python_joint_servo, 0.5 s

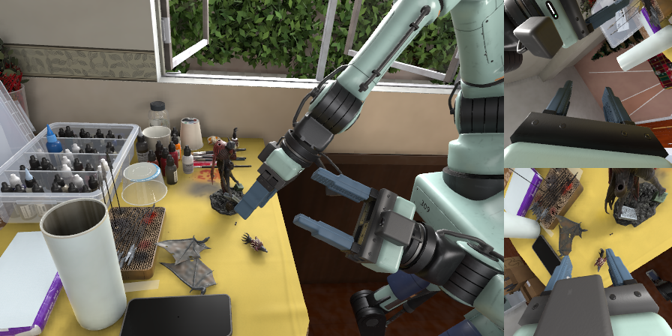R joints -49 37 -33 108 -55 15 105, 454 -27 102, 53 1 -85, -49 -81 -31, 66. L joints 66 75 68 142 135 63 148, 392 106 215, 90 -31 31, 44 67 -60, 57. Torso joints 280. Camera 517 427 459, -10 -85 -52, -99 8 7
right.servo_j([-0.857, 0.648, -0.576, 1.876, -0.954, 0.265, 1.840])
right.gripper.move(0.066)
left.servo_j([1.144, 1.302, 1.192, 2.476, 2.348, 1.102, 2.585])
left.gripper.move(0.057)
torso.move(0.280)

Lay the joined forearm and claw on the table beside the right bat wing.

right.servo_j([-0.868, 0.556, -0.534, 1.892, -0.922, 0.356, 1.779])
left.servo_j([1.144, 1.302, 1.193, 2.476, 2.349, 1.103, 2.584])
